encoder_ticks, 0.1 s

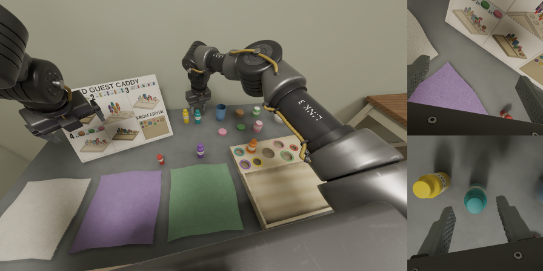R joints 100 -2 -118 44 -68 22 -54, 706 -101 96, 17 4 -99, 24 -97 1, 53. L joints 142 27 -125 131 -74 7 -142, 482 285 264, 40 28 -87, 57 -82 0, 110. Torso joints 663. Base. Head -11 49. Camera 127 -15 556, 65 -13 -75, -20 -98 0
3190,2030,704,2553,1271,2293,1435,53,3664,2352,629,3542,1200,2131,433,110,663,0,0,2048,1918,2602

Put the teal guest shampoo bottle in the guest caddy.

3152,2012,683,2509,1300,2294,1424,51,3664,2352,629,3542,1200,2130,433,110,663,0,0,2048,1918,2602
